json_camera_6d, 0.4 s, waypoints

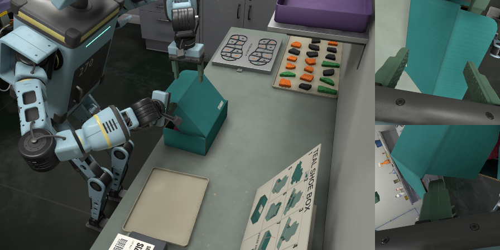R -59 -71 1252, 34 -16 93, -17 96 22, 0. L 4 -168 1227, 8 77 63, -92 -19 34, 80. Base. Camera 1751, -3 -76 -65
{"right": {"position": [-0.059, -0.071, 1.252], "rotation": [0.926, 0.230, -0.299, -0.166, 0.960, 0.225], "gripper": 0.000}, "left": {"position": [0.004, -0.168, 1.227], "rotation": [-0.382, 0.607, -0.697, -0.921, -0.186, 0.343], "gripper": 0.080}, "base": [0.000, 0.000, 0.000]}

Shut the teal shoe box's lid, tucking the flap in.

{"right": {"position": [-0.070, -0.035, 1.251], "rotation": [0.915, 0.216, -0.341, -0.165, 0.971, 0.171], "gripper": 0.000}, "left": {"position": [0.004, -0.168, 1.227], "rotation": [-0.382, 0.607, -0.697, -0.921, -0.186, 0.343], "gripper": 0.080}, "base": [0.000, 0.000, 0.000]}
